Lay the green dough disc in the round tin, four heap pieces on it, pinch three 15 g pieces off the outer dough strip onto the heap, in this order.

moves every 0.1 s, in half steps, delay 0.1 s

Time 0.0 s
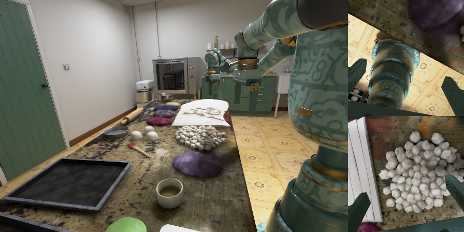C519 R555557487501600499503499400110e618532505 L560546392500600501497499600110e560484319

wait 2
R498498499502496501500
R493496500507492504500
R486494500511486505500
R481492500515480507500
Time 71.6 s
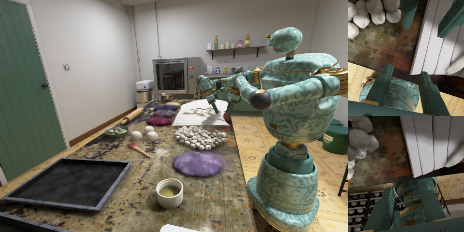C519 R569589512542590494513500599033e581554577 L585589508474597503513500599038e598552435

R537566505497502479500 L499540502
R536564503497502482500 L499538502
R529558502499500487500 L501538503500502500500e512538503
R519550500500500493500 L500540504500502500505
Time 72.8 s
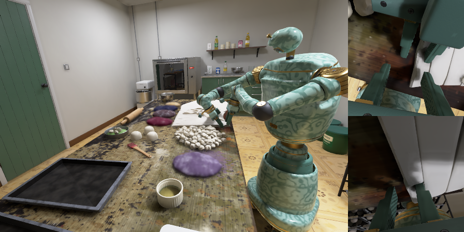C519 R578614513558581493514499599027e587568577 L584606510475597504514500599046e602565436

hold
hold
L498498499
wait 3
R502512501498500503473
hold
hold
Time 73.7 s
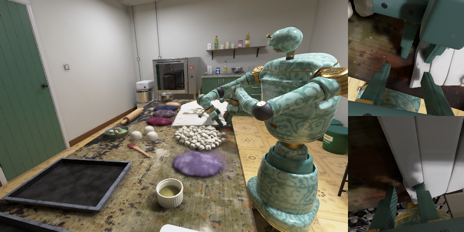C519 R578614513557582493514499599009e587568578 L584606510475597504514500599046e602565436

R500512496 L498500499
R500508493
R500502488
R499504483
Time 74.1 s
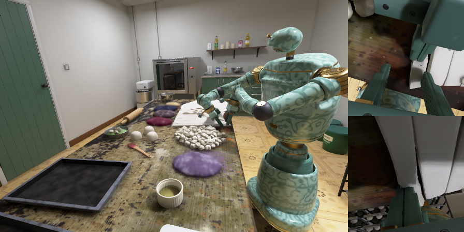C519 R578613513557582492514499599000e587568577 L584606510475597504514500599046e602565436

R498510477
R497512482
R499512490
R501510494497500501500
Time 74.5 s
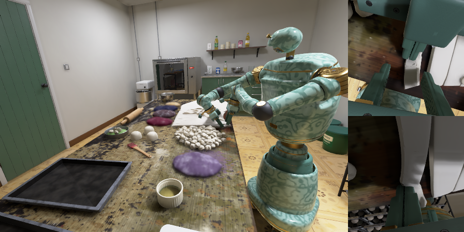C519 R578614510557582493514499599000e586568574 L584606510475597504514500599046e602565436

hold
hold
R500510496 L496518502
L492538505
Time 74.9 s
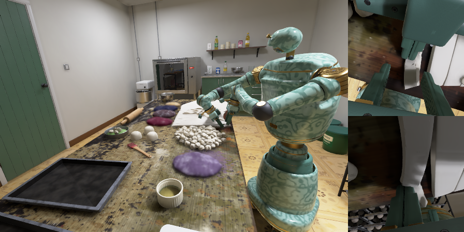C519 R578614509557582492514499599000e586568574 L584606510475597504514500599046e603566436

L495542504
L499536502500500500462
L500520500e511520502
L499508497
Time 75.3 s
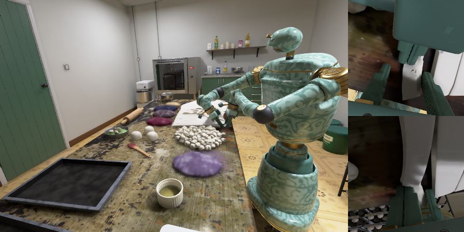C519 R578614509557582492514499599000e586568574 L583614511475597504514499599026e605571437

hold
L504496486
L539434449
L572366411499500502500
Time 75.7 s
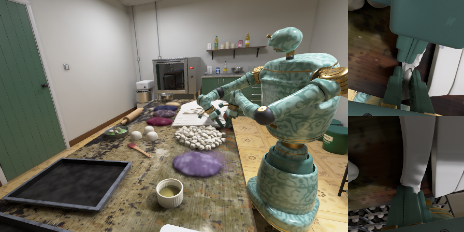C519 R578614509558581492514500599000e586568574 L585612509475597504514500599011e603568433

L564352394500500500496
R500510500 L533380398
L511432438
L501478479
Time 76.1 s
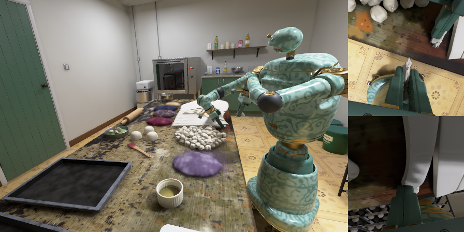C519 R578614509557581492514500599000e586568574 L596584488473596505514499599008e598545414

hold
L500500500
hold
hold
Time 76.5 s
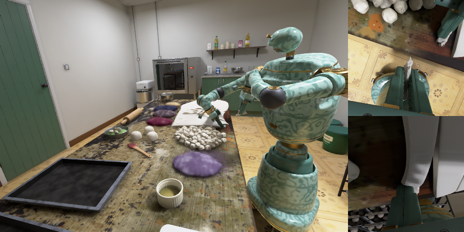C519 R578614509557581492514500599000e586568574 L596584487475597504514500599008e598544415

hold
L458502481e508524479
L420506462e516542463
L407508453500500500500e517542461
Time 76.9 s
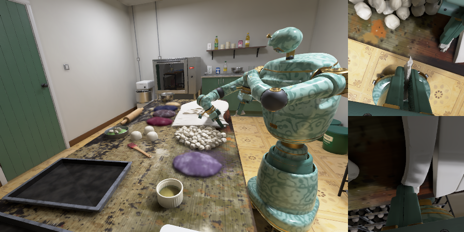C519 R578614509557581492514500599000e586568574 L588584483475597504514500599008e600549410

L407508453499500502500e516536470
L407506453e516534479
L407506453e514530490
L407508453e509528496
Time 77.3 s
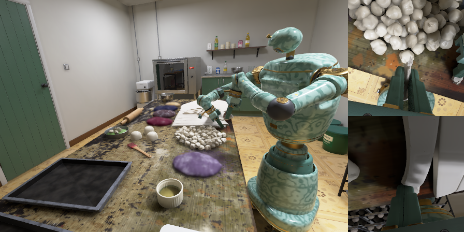C519 R578614509557581492514500599000e586568574 L567585473475597504514500599008e603556406

L407508453499500502500e506524506
L407506453e501518513
L407506456499500502500e498512518
L416514461e497510524
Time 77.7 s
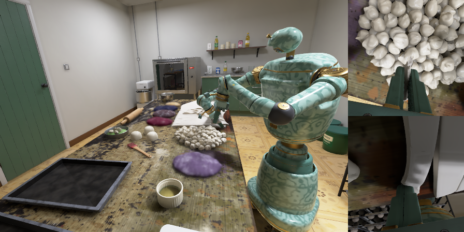C519 R578614509557582492514500599000e586568574 L545587462475597504514500599008e604560408

L429522467e497510524
L451534476499500502500
L472546487
L485552498
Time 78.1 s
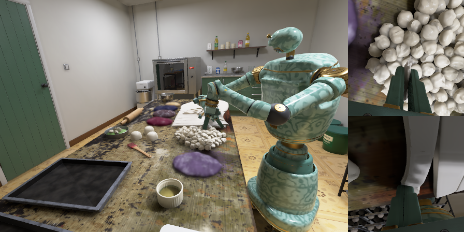C519 R578614509557581492514500599000e586568574 L536594458475597503514500599007e604563412

L492550502501500503519
L497532501
hold
hold
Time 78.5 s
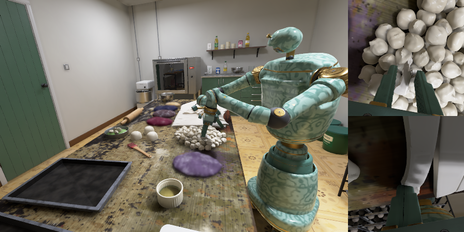C519 R578614509557581492514500599000e586568574 L535601458474597504514500599026e605566413

hold
hold
R500504500 L512466503
R500500500 L527438510500500500505
R502496501 L551450527
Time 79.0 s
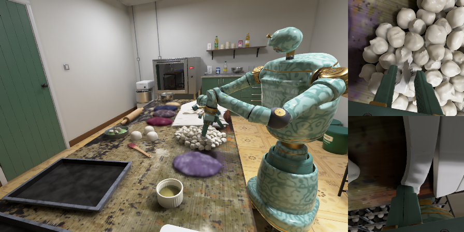C519 R578614509557581492514500599000e586568574 L537596459474596504514500599026e604564411

R500492500499500502518 L575478547500500500505
L585496556
R500494500500500500521 L590502559501500498504
R497480501 L591504562e497500508
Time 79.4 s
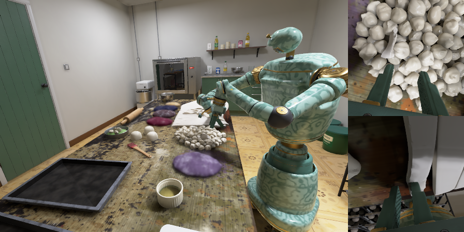C519 R578612509557582492514500599024e586568575 L553592468473596504514500599040e605564409

R491466504 L591506562499500497506e495498516
R479468508 L588508567
R469478511 L579512571501500498500
R465490514 L555520575
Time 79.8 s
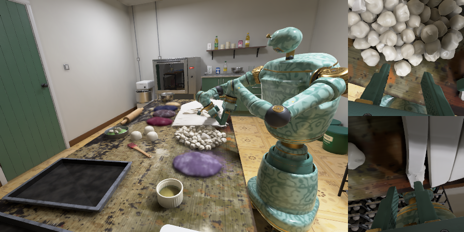C519 R574607510557582492514500599024e584563574 L571593482474596503514501599046e603563414

R465496514 L528528576e496518566
R478500509 L508534578e503528575
L498538579e509530576
R500500500 L493536578e513526577
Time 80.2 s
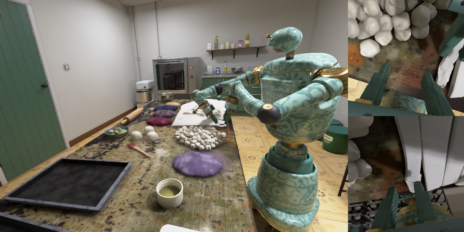C519 R568606512557581492514500599024e582560574 L576600499475597503514500599046e603567430

L492534573e515522571
L496522545
L498506515
hold
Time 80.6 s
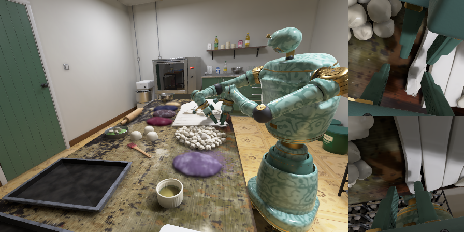C519 R568606512557582492514500599024e582560574 L574606511475597503514500599046e605570440

hold
hold
hold
R503516502
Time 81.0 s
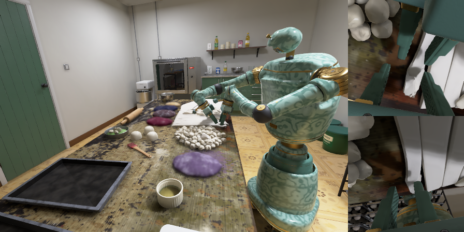C519 R568606512557582492514500599024e582560574 L574606511475597504514500599046e605570440

R505530503
R505532503
R502526501e507520497
R502524501
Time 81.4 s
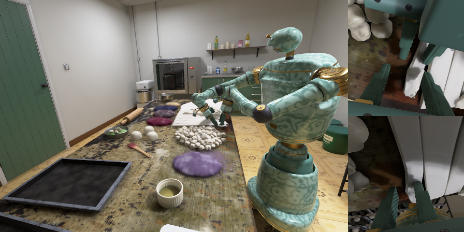C519 R569612513557581492514500599024e584564573 L575606511474597504514500599046e605570440

R500526500
R500522500501500503476
hold
hold
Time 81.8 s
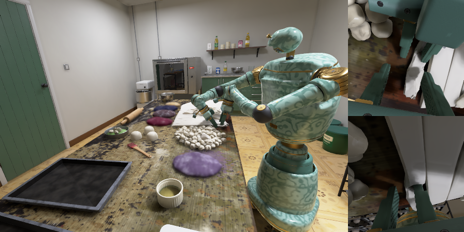C519 R569614513557582492515499599001e584565573 L575606511474597504514500599046e605570440

hold
R501510494
R503504492
R500504488
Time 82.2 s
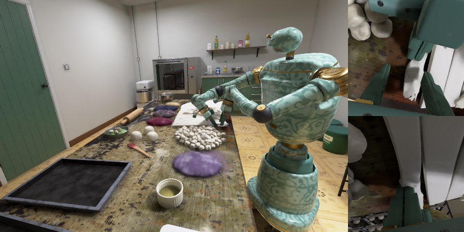C519 R569613513557582493514499599000e583564573 L575606511474597504514500599046e605570440

R499510483
R501512484
hold
R501510494497500501500
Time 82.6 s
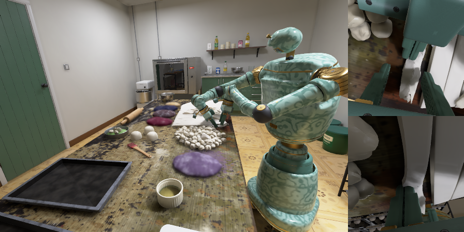C519 R568614511557582493514499599000e583565571 L575606511474597504514500599046e605570440

hold
hold
R502510497 L496518502
L491538506
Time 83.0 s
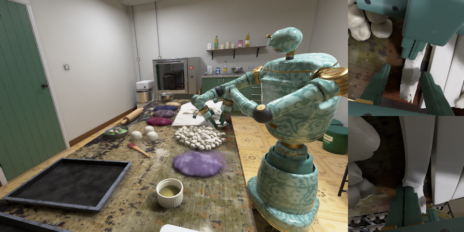C519 R568614511557582492514499599000e583565571 L574607511475597504514500599046e605571440

L492542505
L497536501500502500461
L501520498
L500510496
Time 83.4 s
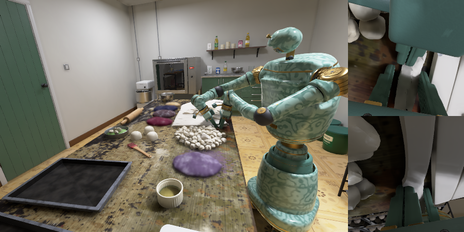C519 R568614511557582492514500599000e583565571 L574614513474597505515499599012e607574441

hold
L505498484
L538438451498498499500
L570372414
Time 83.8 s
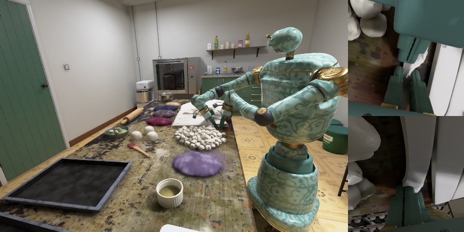C519 R569614510558581492514500599000e583565571 L577609509475597505514499599009e606573436

L564354394499500502497
L537374396
L513428435
L502476478
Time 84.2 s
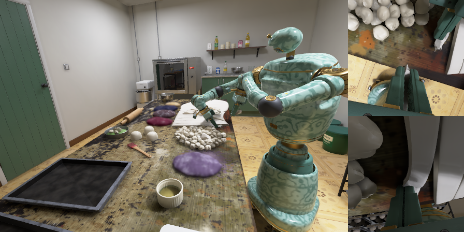C519 R569614510557582492515500599000e583565571 L587584489473596505515499599007e599552417

hold
hold
L500500500
hold
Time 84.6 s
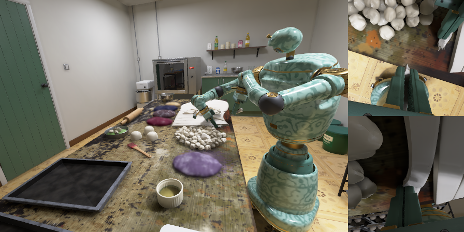C519 R569614510557582492515500599000e583565571 L587584489474596504514500599007e599551417

hold
L454502490e507520497
L408504480e511536497
L394508473498500499500e510540504
L394508473e508534514
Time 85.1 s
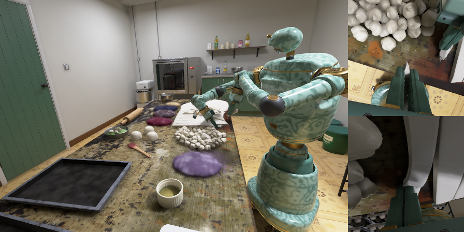C519 R569614510557582492515500599000e583565571 L574584486475597504514500599007e600557417

L393508475e505528522
L393506475e502520530
L393506475e498512537
L394508473499500502500e496498540
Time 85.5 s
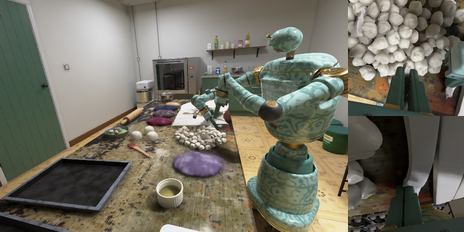C519 R569614510557582492514500599000e583565571 L551585481475597504515500599007e601561423

L394508473
L396506475
L405514478501500503500
L416522483
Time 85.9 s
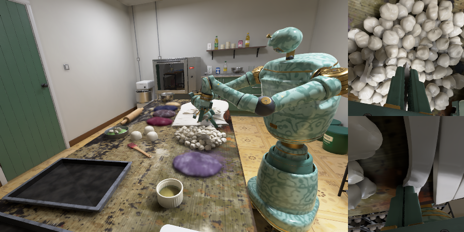C519 R569614510557582492514500599000e583565571 L528587475476597504514500599007e598553434

L444534488
L468546494
L482554498
L490552501499500502519
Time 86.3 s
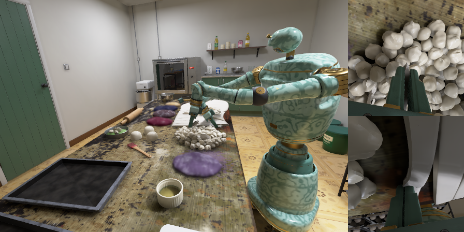C519 R569614510557582492514500599000e583565571 L518596473475597504514500599007e598548443

L494532501
L497510501
hold
hold
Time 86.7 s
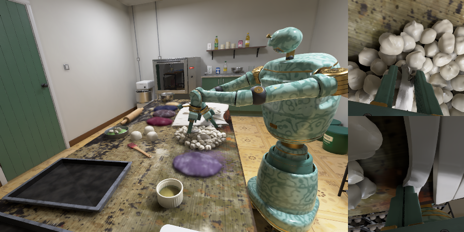C519 R569614510557582492514500599000e583565571 L517601473475597504514500599026e598548445

hold
hold
hold
L500502500
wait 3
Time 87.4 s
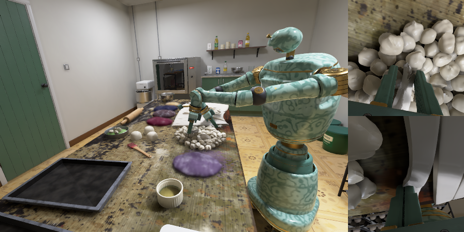C519 R569614510557582492514500599000e583565571 L517602473474597503514500599026e598549445

R499504502 L513466501
R499500502 L531438503500500500505
R502496501 L557450510e505546435
R502492501499500502518 L583478522500500500510e513560442
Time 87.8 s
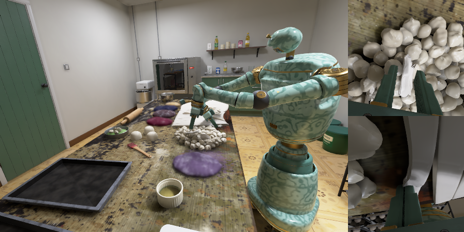C519 R569613510557582492514500599000e583565571 L524593475474596504514500599026e599555435

L597496526e520562453
R500494500500500500510 L603500527500500500515e521552463
R497482501 L605504528
R492466502 L605504528499500497505
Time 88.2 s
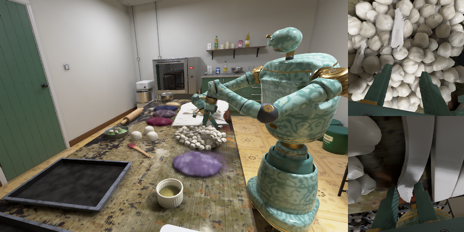C519 R568611510557582491515500599024e583564571 L545593480473596504515500599041e603567425

R481468504 L605506533
R472478511 L599508538
R464488515 L573520553
R462494516500500500503 L544528570e505516548
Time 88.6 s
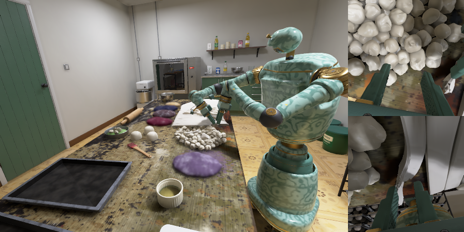C519 R562606512557582491514500599024e580558570 L565595489473596503514501599046e604569424

R475500510 L518534577501500498500e510524570
R492500505 L500538578
L493538578
L491534575
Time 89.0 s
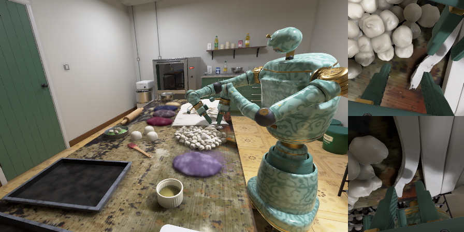C519 R559606514557582491514500599027e580557569 L566603506475597503514501599046e606573440

L496522547
L499506516
hold
L500498500
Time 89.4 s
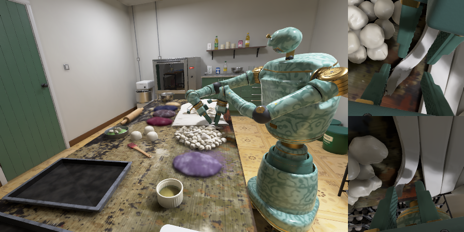C519 R559606514557582491514500599027e580557569 L565606512474597503514500599046e607573446

R501502498
R501514494
R503528488
R502530489
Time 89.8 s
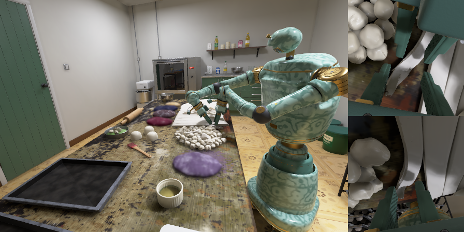C519 R559609512557582491514500599027e580558567 L565606512474597504514500599046e607573446

R501526494
R501524498
R502526501
R502522501502500501473
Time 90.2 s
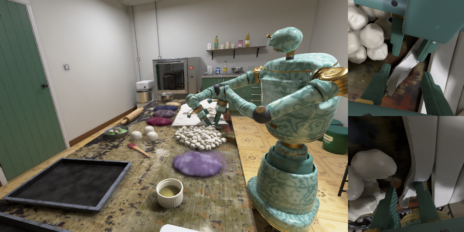C519 R559613512557582491515500599027e580560566 L566606512474596504514500599046e608573446

R502518501
R500516500499498502500
hold
R503514499
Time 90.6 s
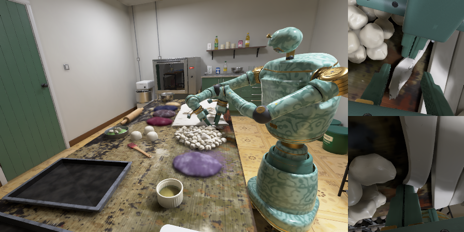C519 R559614512558581492514499599000e580560565 L566606512474596504514500599046e608573446

R503512499
hold
R501510498
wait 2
R503512499 L493518493
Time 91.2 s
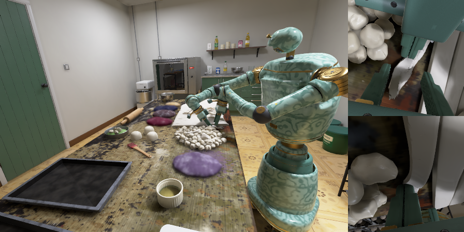C519 R559614512557582492514499599000e580560565 L565606512474596504514500599046e607573446

R502514501 L488536490
R502514501 L491542492
L498538496500500500462
L500524500
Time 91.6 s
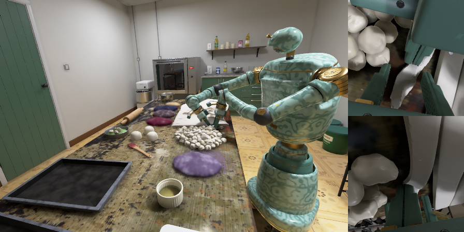C519 R559614511557582492514500599000e580560565 L564613511474597504514500599045e609576445

L498512496498500499500
L497512486
L501502479
L534448450
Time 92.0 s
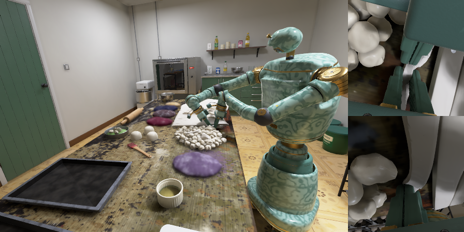C519 R559614511557582492514500599000e580560565 L564614512474596505515499599011e609576444

L565384418e470466413
L561362399499498502497e446406383
L537372396e450376381
L516416425
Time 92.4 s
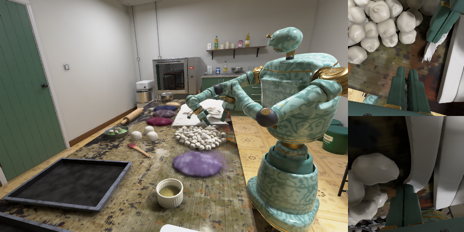C519 R559614511557581492514500599000e580560565 L576588491472596505514499599005e601561421

L505468470
L501494494498500496500
hold
hold
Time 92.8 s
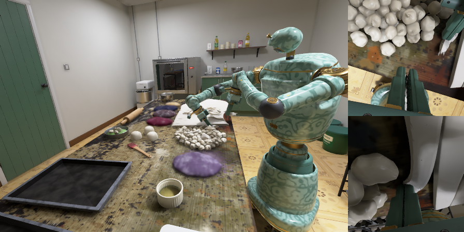C519 R559614511557581492514500599000e580560565 L577584487474597504514500599005e600556418

R500500500500500500500 L499500502500500500500
hold
L500500500500500500503
hold
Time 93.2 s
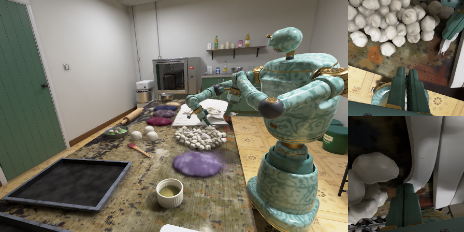C519 R559614511558581492514500599000e580560565 L577584488474597504514500599005e600556418

hold
L504522531500500500497
L507544564
L507552575e512546571
